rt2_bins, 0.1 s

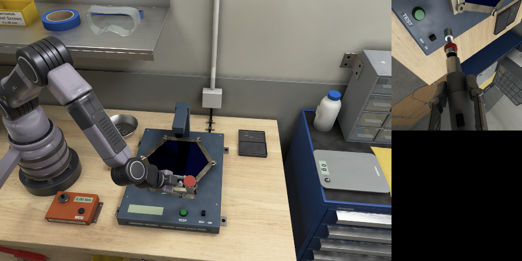R 526 -171 217, 61 35 -71, -3 91 42, 27. Camera 594 -647 887, -7 72 -69, 100 10 0

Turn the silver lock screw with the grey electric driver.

0 119 131 129 113 123 153 255
